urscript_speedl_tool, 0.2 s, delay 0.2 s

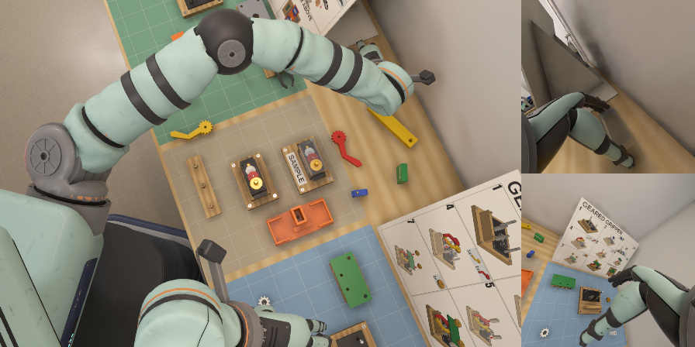R 14 580 -66, 0 100 0, 97 0 -24, 81, tips 13 -10 103, 18 89 104, 3 89 105. L 220 843 416, 29 95 13, 36 2 -93, 79, tips 12 7 104, 20 -85 105, 5 -85 105. Base. Camera 1680, -3 98 22, 100 3 0

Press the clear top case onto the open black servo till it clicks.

speedl(in_tool([0.000, 0.000, 0.000, 0.00, 0.00, 0.00]), a=5) # right
rq_move(0) # right
set_thumb([0.000, 0.000, 0.000]) # right
set_index([0.000, 0.000, 0.000]) # right
set_middle([0.000, 0.000, 0.000]) # right
speedl(in_tool([0.000, 0.000, 0.000, 0.00, 0.00, 0.00]), a=5) # left
rq_move(50) # left
set_thumb([0.001, 0.006, -0.001]) # left
set_index([0.000, -0.008, 0.001]) # left
set_middle([0.000, 0.005, 0.001]) # left
set_base([0.000, 0.000, 0.00])
